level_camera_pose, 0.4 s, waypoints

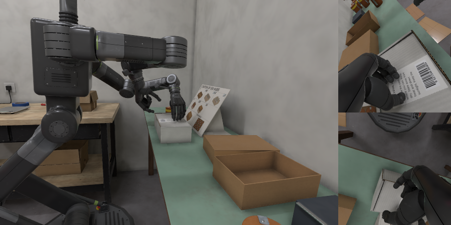R -64 153 861, 86 50 -9, -48 86 15, 34, tips 15 13 124, 15 80 126, 6 43 74, -10 40 66, -22 39 60. L 35 243 992, 0 100 0, -22 0 97, 30, tips 16 -24 125, 21 -69 126, 4 -69 125, -13 -71 122, -28 -72 109. Base. Camera 343, 1 21 98, 100 -2 0
R484538465586550491452586515034t500500500i500500500m500500500r500500500l500500500 L509561498500600500478500597030t500500500i500500500m500500500r500500500l500500500 B500500500

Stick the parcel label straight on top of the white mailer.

L500562497500600500478500597033t497501500i499498500m500497501
